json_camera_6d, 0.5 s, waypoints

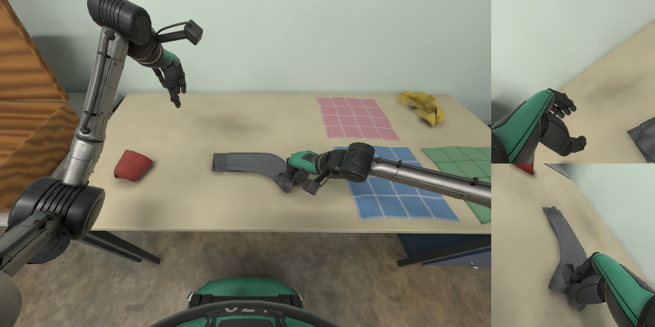R 148 51 566, -2 59 80, -57 -67 48, 0, tips 15 39 125, 21 53 127, 2 50 125, -13 47 122, -28 49 109. L -181 -186 494, -1 61 79, 6 79 -61, 51, tips 15 -14 124, 21 -79 125, 4 -80 125, -12 -80 121, -27 -82 109. Base. Head 0 45. Camera 1284, 0 -61 -79
{"right": {"position": [0.148, 0.051, 0.566], "rotation": [-0.820, 0.452, -0.350, -0.572, -0.666, 0.480], "gripper": 0.000, "thumb": [0.015, 0.039, 0.125], "index": [0.021, 0.053, 0.127], "middle": [0.002, 0.050, 0.125], "ring": [-0.013, 0.047, 0.122], "little": [-0.028, 0.049, 0.109]}, "left": {"position": [-0.181, -0.186, 0.494], "rotation": [0.998, -0.045, 0.042, 0.061, 0.790, -0.611], "gripper": 0.051, "thumb": [0.015, -0.014, 0.124], "index": [0.021, -0.079, 0.125], "middle": [0.004, -0.080, 0.125], "ring": [-0.012, -0.080, 0.121], "little": [-0.027, -0.082, 0.109]}, "base": [0.000, 0.000, 0.000], "head": [0.001, 0.786]}

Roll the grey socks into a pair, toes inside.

{"right": {"position": [0.144, 0.037, 0.555], "rotation": [-0.821, 0.452, -0.348, -0.554, -0.483, 0.679], "gripper": 0.000, "thumb": [0.022, 0.086, 0.097], "index": [0.018, 0.024, 0.112], "middle": [0.005, 0.037, 0.118], "ring": [-0.013, 0.047, 0.122], "little": [-0.028, 0.049, 0.109]}, "left": {"position": [-0.181, -0.187, 0.495], "rotation": [0.998, -0.045, 0.041, 0.061, 0.789, -0.611], "gripper": 0.051, "thumb": [0.015, -0.014, 0.124], "index": [0.021, -0.080, 0.125], "middle": [0.004, -0.081, 0.125], "ring": [-0.013, -0.080, 0.121], "little": [-0.027, -0.082, 0.109]}, "base": [0.000, 0.000, 0.000], "head": [0.002, 0.786]}
